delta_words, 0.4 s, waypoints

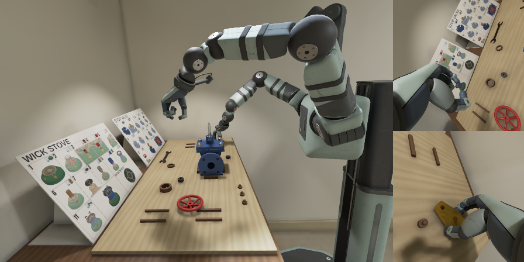R 116 389 1237, 1 100 -1, -52 1 86, 32, tips 13 17 104, 19 61 105, 5 62 105, -8 34 53. L -75 119 639, 1 100 0, 87 -1 -50, 11, tips 14 -22 91, 14 -57 92, 5 -36 62, -8 -34 55. Base. Camera 417, -2 24 97, 100 6 0

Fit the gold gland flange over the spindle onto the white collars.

R up 12 tipaway 0 close 15t501514497i500492499m500491498r500500497 L right 0 tipaway 0 open 1t500501500i500500500m500500499r500500500 B500500500
